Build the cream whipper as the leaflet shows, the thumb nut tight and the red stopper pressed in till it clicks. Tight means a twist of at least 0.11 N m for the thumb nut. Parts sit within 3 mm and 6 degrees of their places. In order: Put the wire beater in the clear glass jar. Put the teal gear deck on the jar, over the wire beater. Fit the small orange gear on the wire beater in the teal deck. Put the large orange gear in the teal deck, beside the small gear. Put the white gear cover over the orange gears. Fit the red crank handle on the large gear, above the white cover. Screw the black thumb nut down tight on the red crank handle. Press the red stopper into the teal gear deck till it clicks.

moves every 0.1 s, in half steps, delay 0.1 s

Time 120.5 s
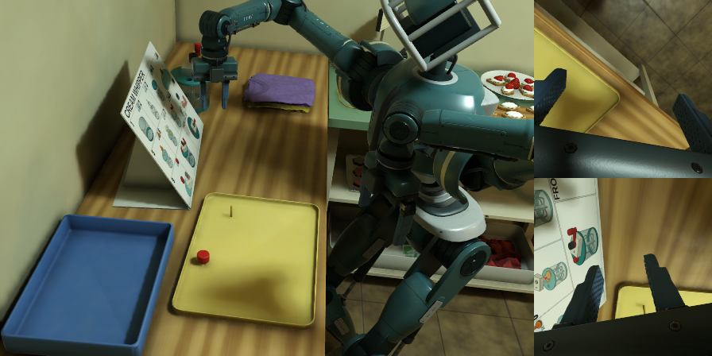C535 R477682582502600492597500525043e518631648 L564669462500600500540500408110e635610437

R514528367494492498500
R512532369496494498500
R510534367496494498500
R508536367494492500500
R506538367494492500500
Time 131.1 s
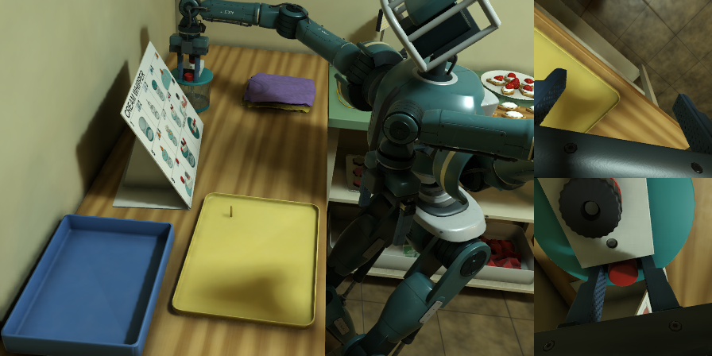C535 R451696657499599483600500492038e526647662 L564669462500600500540500408110e635610437

R514438495502500500500
R525440492504500500514
R533440487506500500500
R535436485508500499505
R535436485506500500500
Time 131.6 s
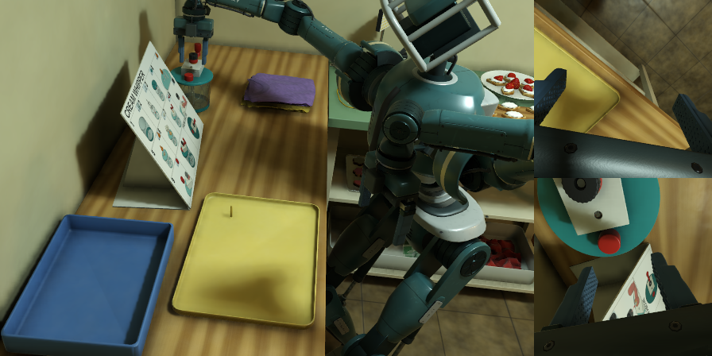C535 R456678655499599487600500492060e530644664 L564669462500600500540500408110e635610437

R533442485506500500500
R531458488
R525474490504500498500
R514488495
hold
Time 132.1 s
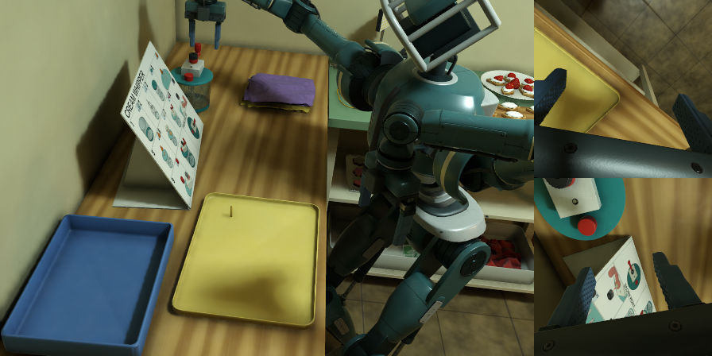C535 R464667652499600491600501492060e532644666 L564669462500600500540500408110e635610437

R500502500
hold
hold
hold
hold
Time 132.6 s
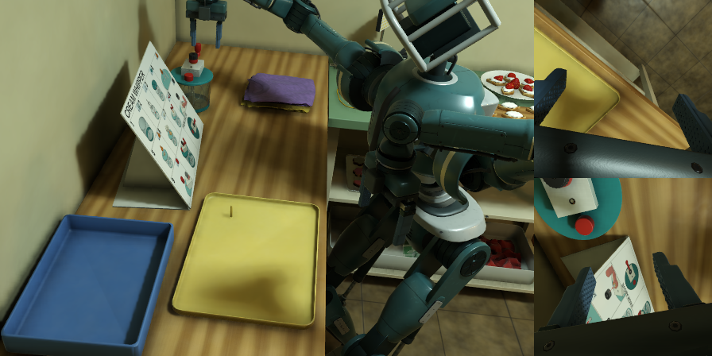C535 R464666651499600492600500492060e532644666 L564669462500600500540500408110e635610437

R500500500
hold
hold
hold
hold
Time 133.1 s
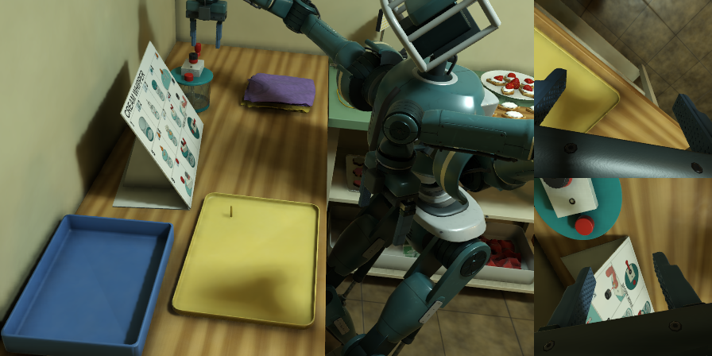C535 R464666651499600492600500492060e532644666 L564669462500600500540500408110e635610437

done
